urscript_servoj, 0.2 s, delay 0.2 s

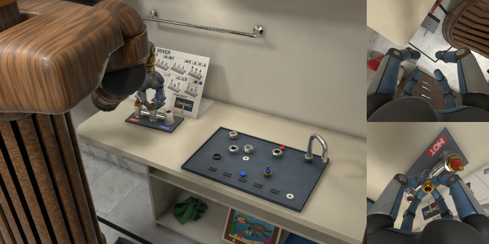R joints -50 52 55 60 -41 -95 9, 755 85 92, 0 0 -100, 100 -8 0, 29, tips 0 -24 178, 24 0 178, 0 24 178, -24 0 179. L joints 76 77 -96 142 77 -97 140, 436 300 276, 0 0 -100, -26 -96 0, 60, tips 0 40 179, 39 0 179, 0 -40 179, -40 0 179. Torso joints 408. Base. Camera -692 -786 1067, 75 37 -54, 40 -91 -6
servoj([-0.8790, 0.9137, 0.9619, 1.0523, -0.7087, -1.6596, 0.1583]) # right
rq_move(218) # right
set_thumb([0.000, -0.024, 0.178]) # right
set_index([0.024, 0.000, 0.178]) # right
set_middle([0.000, 0.024, 0.178]) # right
set_ring([-0.024, 0.000, 0.179]) # right
servoj([1.3289, 1.3414, -1.6701, 2.4758, 1.3430, -1.6919, 2.4479]) # left
rq_move(177) # left
set_thumb([0.000, 0.040, 0.179]) # left
set_index([0.039, 0.000, 0.179]) # left
set_middle([0.000, -0.040, 0.179]) # left
set_ring([-0.040, 0.000, 0.179]) # left
set_torso([0.408])
set_base([0.000, 0.000, 0.0000])

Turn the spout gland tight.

servoj([-0.9196, 0.9672, 1.0983, 1.0527, -0.8244, -1.6095, 0.9284]) # right
rq_move(237) # right
set_thumb([0.000, -0.006, 0.168]) # right
set_index([-0.004, 0.003, 0.161]) # right
set_middle([-0.002, -0.003, 0.162]) # right
set_ring([0.004, -0.002, 0.162]) # right
servoj([1.3284, 1.3406, -1.6721, 2.4756, 1.3409, -1.6914, 2.4484]) # left
set_index([0.040, 0.000, 0.179]) # left
set_base([0.000, 0.000, -0.0004])
